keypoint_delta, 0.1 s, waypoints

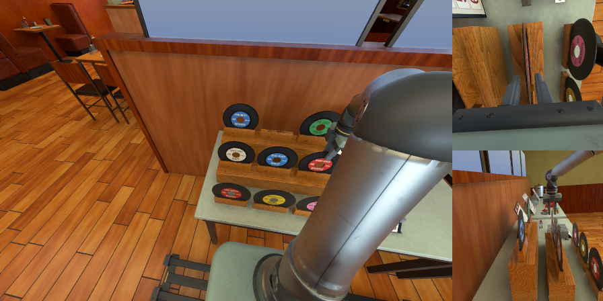R 410 467 402, 0 100 0, -16 0 -99, 24. Base. Camera 727, 0 74 67, 100 0 0

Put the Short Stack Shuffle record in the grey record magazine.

R500505500500500500501500500 B500501500
